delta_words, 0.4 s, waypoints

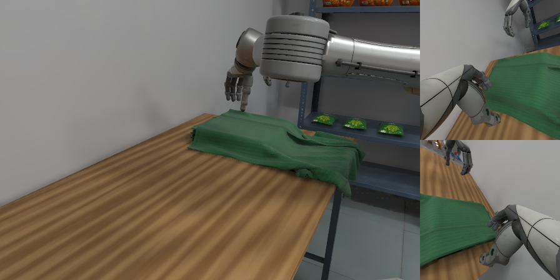R 287 263 1341, -14 99 -3, -97 -14 -18, 68, tips 12 9 134, 25 93 135, 7 93 135, -11 94 131. L 99 262 1029, -3 99 13, 23 14 -96, 68, tips 12 -9 134, 25 -93 135, 7 -93 135, -12 -94 131. Base. Camera 475, 0 36 93, 100 0 0

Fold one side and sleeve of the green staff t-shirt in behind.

R right 0 tipaway 0 open 1t500499500i500500500m500500500r500500500 L right 1 open 1t500500500i500500500m500500500r501500500 B528500501
